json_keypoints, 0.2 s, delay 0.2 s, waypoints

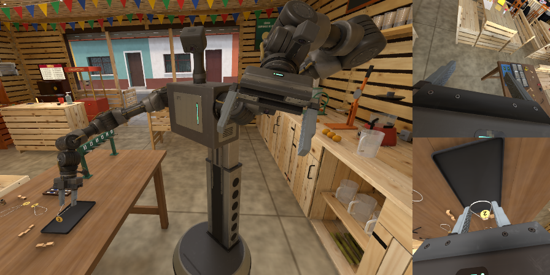R 671 -265 879, 29 27 -92, -71 70 -1, 47. L 408 567 1370, 77 29 -57, 48 -86 20, 110. Base. Camera 638 705 1467, -61 -70 -36, -74 67 -3
{"right": {"points": [636.2, -297.7, 989.6, 694.2, -288.6, 879.8, 647.0, -241.6, 878.9]}, "left": {"points": [315.7, 531.6, 1438.4, 438.6, 511.3, 1382.6, 376.5, 622.6, 1356.9]}, "base": [0.0, 0.0, 0.000]}

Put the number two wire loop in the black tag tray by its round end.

{"right": {"points": [640.2, -294.8, 984.6, 695.4, -284.4, 874.2, 653.2, -240.2, 874.2]}, "left": {"points": [315.1, 529.8, 1438.9, 438.1, 509.5, 1383.3, 376.1, 620.8, 1357.5]}, "base": [0.3, 0.0, 0.001]}
